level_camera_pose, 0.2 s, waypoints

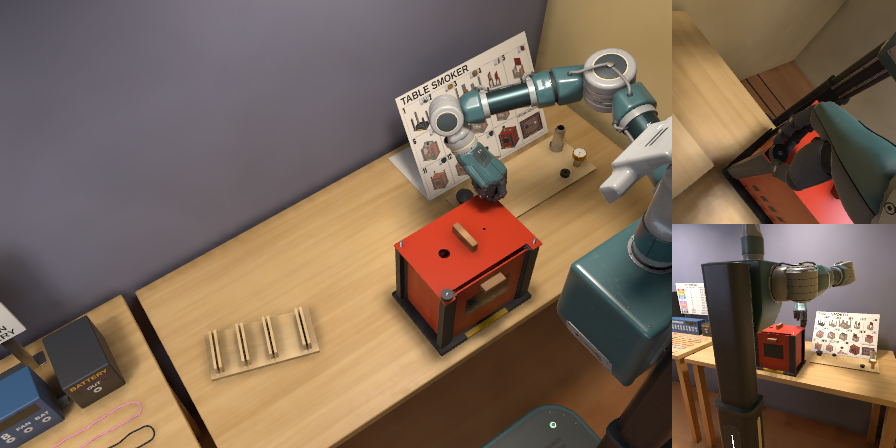R 231 1227 964, -1 100 0, 81 1 -59, 16, tips 16 32 124, 24 63 126, 5 63 125, -10 40 64, -21 39 58. Base. Camera 1477, -7 81 59, 100 9 0
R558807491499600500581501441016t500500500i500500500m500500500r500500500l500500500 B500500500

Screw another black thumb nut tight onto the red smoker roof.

R558807491499600500575501433001t503527489i498484494m500488495r500500497l500500499
